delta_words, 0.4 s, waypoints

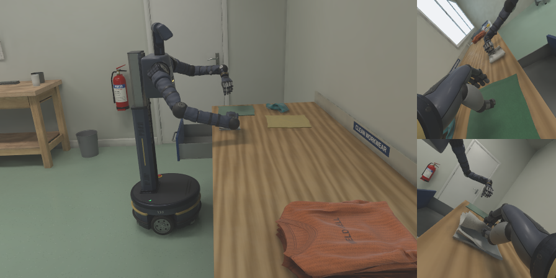R 100 650 2071, -3 70 71, 3 -71 70, 3, tips 16 43 122, 21 61 126, 4 61 126, -12 56 122, -27 57 109. L 102 552 2503, 3 95 -31, -12 31 94, 43, tips 15 -18 124, 21 -76 125, 4 -76 125, -13 -77 122, -27 -78 110. Base. Camera 1490, -2 34 94, 100 4 0

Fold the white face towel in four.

R up 1 near 5 open 16t498485503i499504500m500503500r500510500l500509500 L open 1t500500500i500500500m500500500r500500500l500500500 B500500500
